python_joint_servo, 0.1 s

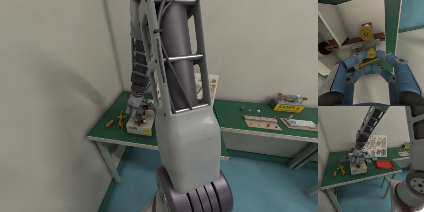R joints 31 22 124 31 26 -168, 731 -200 927, 28 10 -96, -34 94 0, 18, tips 18 -16 146, 18 19 147, -18 7 143, -18 -7 143. Torso joints 403. Base. Head -50 37. Camera 270 123 1388, 51 -62 -60, -77 -64 0
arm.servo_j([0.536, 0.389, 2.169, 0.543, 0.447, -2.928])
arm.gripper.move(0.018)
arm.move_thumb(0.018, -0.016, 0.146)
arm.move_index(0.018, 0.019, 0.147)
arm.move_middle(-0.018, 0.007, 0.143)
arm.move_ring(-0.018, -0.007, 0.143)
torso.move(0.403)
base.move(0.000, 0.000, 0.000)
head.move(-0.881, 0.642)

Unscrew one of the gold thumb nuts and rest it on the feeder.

arm.servo_j([0.526, 0.376, 2.184, 0.518, 0.408, -2.779])
arm.gripper.move(0.019)
arm.move_thumb(0.018, -0.017, 0.146)
arm.move_index(0.018, 0.020, 0.147)
arm.move_middle(-0.018, 0.008, 0.143)
arm.move_ring(-0.018, -0.008, 0.143)
